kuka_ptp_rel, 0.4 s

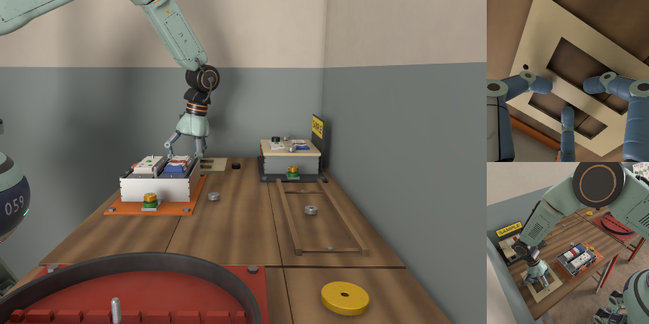R joints -35 48 90 5 46 36, 387 325 6, -20 2 -98, 98 -9 -20, 42, tips 0 -29 132, 25 15 133, -25 14 132. Torso joints 288. Base. Camera 464 -718 271, 8 97 -24, 100 -8 0

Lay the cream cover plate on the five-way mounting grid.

PTP_REL {A1 0.05, A2 0.72, A3 -0.22, A4 0.02, A5 -0.49, A6 -0.09}
GRIP(42.5)
